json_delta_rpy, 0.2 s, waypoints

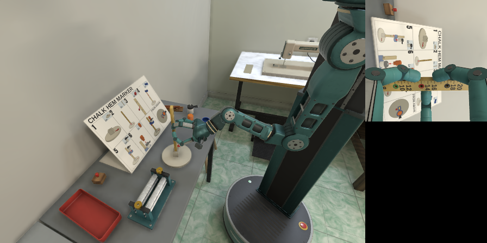R 437 -357 963, 72 -69 0, -36 -37 86, 26, tips 0 -19 136, 18 10 136, -21 12 137. Base. Camera 716 137 1462, -44 -64 -63, -80 60 -5

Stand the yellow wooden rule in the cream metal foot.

{"arm": {"position": {"x": 0.1, "y": 0.0, "z": -1.2}, "rotation": {"roll": 0.1, "pitch": 0.1, "yaw": 0.0}, "grip": 0.20, "thumb": {"thumb_x": 0.0, "thumb_y": -2.6, "thumb_z": 0.0}, "index": {"index_x": 0.9, "index_y": 0.5, "index_z": -0.1}, "middle": {"middle_x": -0.5, "middle_y": -0.3, "middle_z": -0.4}}, "base": {"forward": 0.1, "left": 0.0, "turn_left": 0.0}}
